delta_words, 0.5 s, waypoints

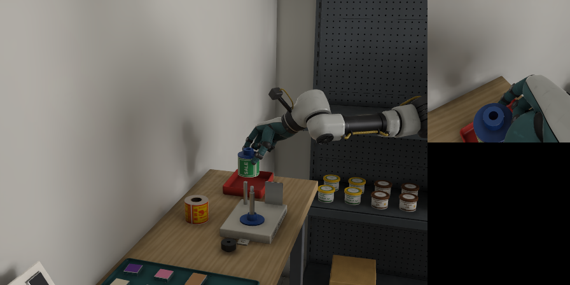R 87 489 1360, -57 80 -20, -33 1 95, 34, tips 15 13 124, 15 79 125, 7 45 62, -11 43 56, -22 42 51. Base. Camera 589, -1 31 95, 100 2 0

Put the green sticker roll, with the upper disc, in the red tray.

R down 15 away 2 cw 1 close 15t502518498i502481497m500499501r500499500l500500500 B500500500
